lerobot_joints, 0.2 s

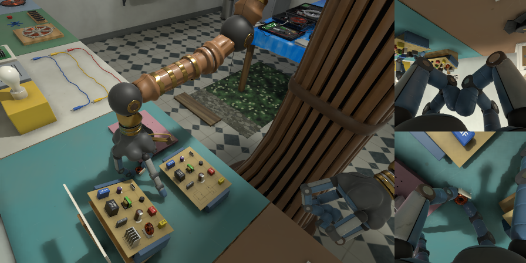R joints -1 19 -11 67 4 -86 0, 645 -152 19, 0 0 -100, 98 20 0, 23, tips 0 -20 179, 133 0 168, 0 23 179, -138 0 164. L joints -32 -49 23 122 29 -27 -60, 397 274 138, 73 -26 -63, -18 82 -54, 1, tips 0 8 97, 5 -5 106, 0 -13 125, -9 4 118. Torso joints 613. Base. Camera 756 315 652, -42 -58 -70, -84 53 6
{"right_j1.pos": -0.7, "right_j2.pos": 18.9, "right_j3.pos": -11.4, "right_j4.pos": 66.9, "right_j5.pos": 4.0, "right_j6.pos": -86.2, "right_j7.pos": -0.2, "right_grip.pos": 12, "right_thumb_x.pos": 0.0, "right_thumb_y.pos": -20.0, "right_thumb_z.pos": 178.9, "right_index_x.pos": 133.5, "right_index_y.pos": -0.2, "right_index_z.pos": 167.9, "right_middle_x.pos": 0.0, "right_middle_y.pos": 22.7, "right_middle_z.pos": 178.5, "right_ring_x.pos": -138.3, "right_ring_y.pos": 0.2, "right_ring_z.pos": 164.3, "left_j1.pos": -32.1, "left_j2.pos": -48.5, "left_j3.pos": 22.5, "left_j4.pos": 122.0, "left_j5.pos": 29.0, "left_j6.pos": -27.2, "left_j7.pos": -60.4, "left_grip.pos": 1, "left_thumb_x.pos": 0.0, "left_thumb_y.pos": 8.4, "left_thumb_z.pos": 96.9, "left_index_x.pos": 5.4, "left_index_y.pos": -4.6, "left_index_z.pos": 105.9, "left_middle_x.pos": 0.0, "left_middle_y.pos": -12.6, "left_middle_z.pos": 124.8, "left_ring_x.pos": -9.4, "left_ring_y.pos": 3.6, "left_ring_z.pos": 117.9, "t1.pos": 613.4, "forward.pos": 0.0, "left.pos": 0.0, "turn_left.pos": 0.0}

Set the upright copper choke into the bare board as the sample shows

{"right_j1.pos": -0.7, "right_j2.pos": 18.8, "right_j3.pos": -11.4, "right_j4.pos": 67.3, "right_j5.pos": 4.0, "right_j6.pos": -86.5, "right_j7.pos": -0.1, "right_grip.pos": 4, "right_thumb_x.pos": 0.0, "right_thumb_y.pos": -11.3, "right_thumb_z.pos": 175.1, "right_index_x.pos": 131.1, "right_index_y.pos": -0.2, "right_index_z.pos": 169.8, "right_middle_x.pos": 0.0, "right_middle_y.pos": 11.4, "right_middle_z.pos": 172.9, "right_ring_x.pos": -131.2, "right_ring_y.pos": 0.2, "right_ring_z.pos": 169.4, "left_j1.pos": -32.1, "left_j2.pos": -48.5, "left_j3.pos": 22.5, "left_j4.pos": 122.0, "left_j5.pos": 29.0, "left_j6.pos": -27.2, "left_j7.pos": -60.4, "left_grip.pos": 2, "left_thumb_x.pos": 0.0, "left_thumb_y.pos": 12.4, "left_thumb_z.pos": 164.9, "left_index_x.pos": 9.4, "left_index_y.pos": -1.1, "left_index_z.pos": 27.9, "left_middle_x.pos": 1.0, "left_middle_y.pos": -13.2, "left_middle_z.pos": 24.8, "left_ring_x.pos": -11.4, "left_ring_y.pos": -2.4, "left_ring_z.pos": 22.9, "t1.pos": 613.5, "forward.pos": 0.0, "left.pos": 0.1, "turn_left.pos": 0.0}
